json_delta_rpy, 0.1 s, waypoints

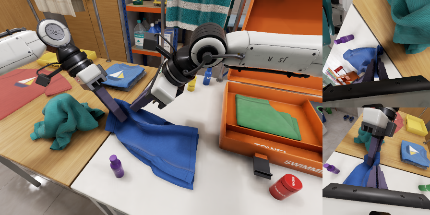R 490 39 888, 28 59 -76, 94 -33 9, 4. L 486 90 849, -22 -47 -85, 73 50 -47, 12. Base. Head -5 42. Camera 153 -7 1179, 74 -7 -67, -9 -100 0

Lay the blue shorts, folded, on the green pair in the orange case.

{"right": {"position": {"x": 1.7, "y": 0.9, "z": -5.9}, "rotation": {"roll": 0.1, "pitch": -0.1, "yaw": 0.0}, "grip": 0.05}, "left": {"position": {"x": -4.7, "y": 1.8, "z": 1.7}, "rotation": {"roll": 4.6, "pitch": 3.6, "yaw": 10.8}}, "head": {"pan": 0.5, "tilt": -0.4}}
